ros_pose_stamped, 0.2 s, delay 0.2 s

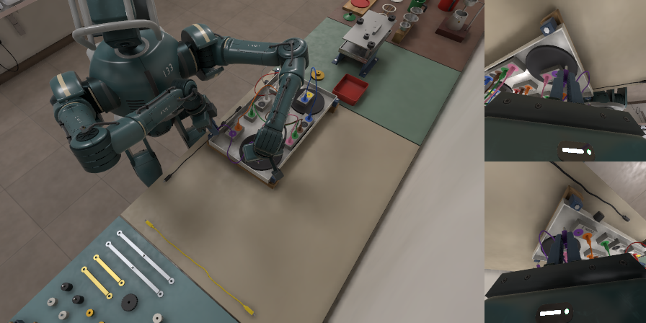R 255 130 128, 17 31 -94, -89 46 -1, 9. L 431 193 128, -32 12 -94, -34 -94 -1, 9. Base. Camera 821 -117 924, -44 28 -86, 54 84 0
right_pose: {position: {x: 0.2549, y: 0.1299, z: 0.1276}, orientation: {x: -0.513, y: 0.840, z: 0.089, w: 0.154}}
right_gripper: {position: 0.0091}
left_pose: {position: {x: 0.4307, y: 0.1929, z: 0.1282}, orientation: {x: -0.971, y: 0.167, z: 0.171, w: 0.034}}
left_gripper: {position: 0.0090}
base: {forward: 0.0000, left: 0.0000, turn_left: 0.000}

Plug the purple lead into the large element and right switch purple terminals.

right_pose: {position: {x: 0.2490, y: 0.1622, z: 0.1431}, orientation: {x: -0.577, y: 0.762, z: 0.175, w: 0.236}}
right_gripper: {position: 0.0001}
left_pose: {position: {x: 0.4025, y: 0.2186, z: 0.1438}, orientation: {x: -0.937, y: 0.193, z: 0.285, w: 0.066}}
left_gripper: {position: 0.0000}
base: {forward: -0.0001, left: 0.0001, turn_left: 0.000}
